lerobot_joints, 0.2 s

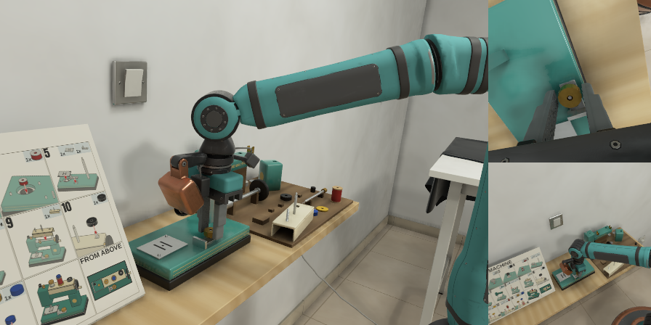R joints -37 -5 113 0 72 -51, 484 314 65, 0 0 -100, -100 4 0, 31. Base. Camera -19 846 405, 61 -75 -27, -76 -65 7
{"j1.pos": -36.5, "j2.pos": -5.4, "j3.pos": 113.4, "j4.pos": 0.1, "j5.pos": 71.8, "j6.pos": -51.4, "grip.pos": 28, "forward.pos": 0.0, "left.pos": 0.0, "turn_left.pos": 0.0}

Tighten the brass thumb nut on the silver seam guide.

{"j1.pos": -36.5, "j2.pos": -5.4, "j3.pos": 113.3, "j4.pos": 0.1, "j5.pos": 72.0, "j6.pos": -86.4, "grip.pos": 28, "forward.pos": 0.0, "left.pos": 0.1, "turn_left.pos": 0.0}
